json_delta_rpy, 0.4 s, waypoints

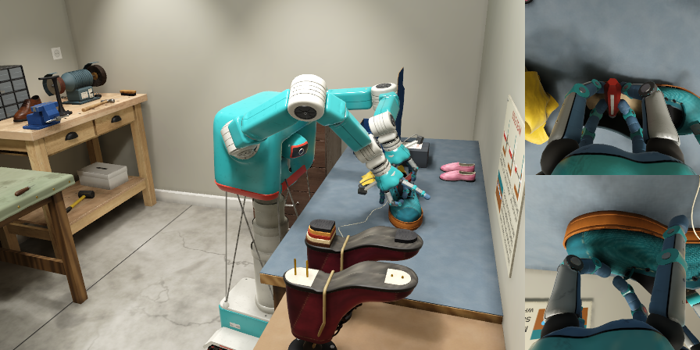R 534 -103 69, 49 26 -83, 21 89 40, 9, tips 0 -12 110, 88 0 115, 0 10 109, -85 0 117. L 516 41 87, 39 18 -90, 89 -33 32, 24, tips 0 19 123, 18 0 124, 0 -18 122, -19 0 121. Base. Camera 759 -1400 668, -45 81 -36, 88 46 -6

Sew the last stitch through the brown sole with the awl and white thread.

{"right": {"position": {"x": -25.4, "y": -6.8, "z": 9.9}, "rotation": {"roll": 4.2, "pitch": 9.1, "yaw": -14.9}, "grip": 0.13, "thumb": {"thumb_x": 0.0, "thumb_y": -2.9, "thumb_z": 1.4}, "index": {"index_x": 5.9, "index_y": 0.0, "index_z": -4.7}, "middle": {"middle_x": 0.0, "middle_y": 4.5, "middle_z": 1.5}, "ring": {"ring_x": -11.0, "ring_y": 0.0, "ring_z": -7.8}}, "left": {"position": {"x": -0.5, "y": -0.4, "z": -0.7}, "rotation": {"roll": 0.1, "pitch": -0.2, "yaw": -0.1}, "grip": 0.07, "thumb": {"thumb_x": 0.0, "thumb_y": -4.0, "thumb_z": -1.7}, "index": {"index_x": -3.6, "index_y": 0.0, "index_z": -1.4}, "middle": {"middle_x": 0.0, "middle_y": 30.3, "middle_z": -20.9}, "ring": {"ring_x": 28.8, "ring_y": 0.0, "ring_z": -18.9}}, "base": {"forward": 0.6, "left": 0.0, "turn_left": 0.1}}
